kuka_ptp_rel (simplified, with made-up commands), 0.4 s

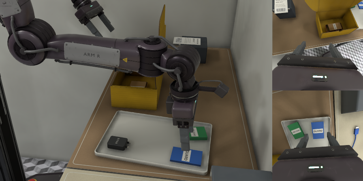R joints 12 1 13 77 15 -82 -8, 522 -343 72, 11 -4 -99, -34 -94 0, 66. L joints -44 -4 25 129 -56 -34 8, 322 211 158, 58 -33 -74, -50 -87 0, 83. Torso joints 945. Base. Camera 336 -977 593, 7 86 -51, 100 -9 -1

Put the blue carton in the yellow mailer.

R: PTP_REL {A1 0.20, A2 -0.12, A3 0.30, A4 -1.03, A5 -0.20, A6 0.86, A7 -0.06}
L: PTP_REL {A1 0.11, A2 0.03, A3 -0.05, A4 -0.04, A5 0.00, A6 -0.11, A7 0.05}
